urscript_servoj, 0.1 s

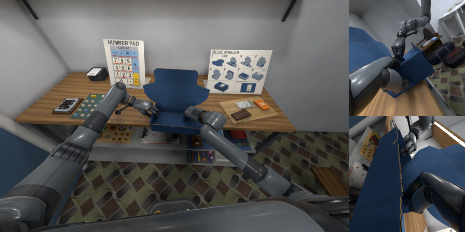R joints 4 38 -31 119 12 -42 -7, 568 -145 902, 55 -11 -83, 58 76 28, 0, tips 10 40 121, 24 51 124, 6 53 126, -14 43 56. L joints 43 28 -24 67 97 -85 -78, 594 80 893, -6 -35 -93, 17 92 -36, 8, tips 17 -50 120, 26 -76 123, 6 -72 124, -13 -41 55. Torso joints 682. Base. Head -6 49. Camera 122 -8 1434, 65 -6 -76, -10 -100 0
servoj([0.0761, 0.6660, -0.5469, 2.0696, 0.2078, -0.7288, -0.1243]) # right
rq_move(255) # right
set_thumb([0.010, 0.040, 0.121]) # right
set_index([0.024, 0.051, 0.124]) # right
set_middle([0.006, 0.053, 0.126]) # right
set_ring([-0.014, 0.043, 0.056]) # right
servoj([0.7490, 0.4811, -0.4182, 1.1670, 1.6998, -1.4890, -1.3549]) # left
rq_move(234) # left
set_thumb([0.017, -0.050, 0.120]) # left
set_index([0.026, -0.076, 0.123]) # left
set_middle([0.006, -0.072, 0.124]) # left
set_ring([-0.013, -0.041, 0.055]) # left
set_torso([0.682])
set_base([0.000, 0.000, 0.0000])
set_head([-0.0999, 0.8620])

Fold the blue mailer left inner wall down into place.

servoj([0.0803, 0.6614, -0.5563, 2.0428, 0.2191, -0.7245, -0.1265]) # right
set_thumb([0.019, 0.064, 0.110]) # right
set_index([0.023, 0.035, 0.117]) # right
set_middle([0.006, 0.035, 0.116]) # right
servoj([0.7633, 0.4804, -0.4215, 1.1517, 1.7003, -1.5096, -1.3618]) # left
rq_move(255) # left
set_thumb([0.020, -0.069, 0.110]) # left
set_index([0.025, -0.061, 0.121]) # left
set_middle([0.006, -0.062, 0.120]) # left
set_ring([-0.013, -0.043, 0.057]) # left
set_torso([0.681])
set_head([-0.1023, 0.8618])
